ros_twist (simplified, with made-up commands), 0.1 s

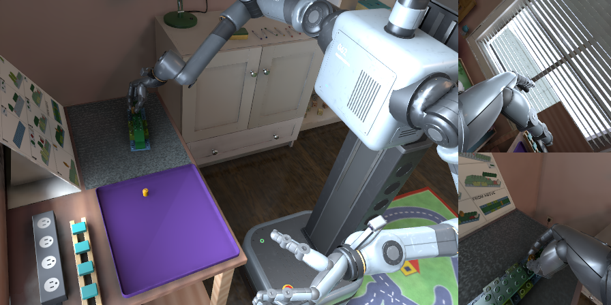R 580 -478 61, 36 29 -89, 36 -92 -16, 1, tips 17 33 123, 24 57 124, 6 45 63, -14 43 56. L 498 321 297, 78 -62 3, -62 -78 8, 96, tips 17 13 122, 29 -106 123, 6 -107 125, -18 -107 121. Base. Camera 731 543 849, -34 -63 -70, -92 38 10

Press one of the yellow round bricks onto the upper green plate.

right_twist: {linear: {x: -0.001, y: 0.004, z: -0.012}, angular: {x: 0.00, y: 0.02, z: 0.00}}
right_gripper: {position: 0.000}
right_thumb: {thumb_x: 0.000, thumb_y: 0.000, thumb_z: 0.000}
right_index: {index_x: 0.000, index_y: 0.000, index_z: 0.000}
right_middle: {middle_x: 0.000, middle_y: 0.000, middle_z: 0.000}
right_ring: {ring_x: 0.000, ring_y: 0.000, ring_z: 0.000}
left_twist: {linear: {x: 0.000, y: 0.000, z: 0.000}, angular: {x: 0.00, y: 0.00, z: 0.00}}
left_gripper: {position: 0.096}
left_thumb: {thumb_x: 0.000, thumb_y: 0.000, thumb_z: 0.000}
left_index: {index_x: 0.000, index_y: 0.000, index_z: 0.000}
left_middle: {middle_x: 0.000, middle_y: 0.000, middle_z: 0.000}
left_ring: {ring_x: 0.000, ring_y: 0.000, ring_z: 0.000}
cmd_vel: {linear: {x: 0.000, y: 0.000}, angular: {z: 0.00}}
